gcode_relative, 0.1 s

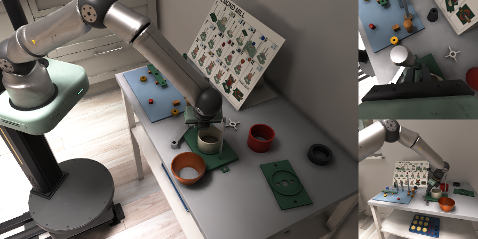R 621 108 67, -21 46 -86, 91 41 0, 17. Camera 821 -591 806, -26 66 -71, 93 36 -1

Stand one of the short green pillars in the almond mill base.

G91 G1 X0.0 Y0.0 Z0.0 A0.0 B0.0 C0.0 S26.7
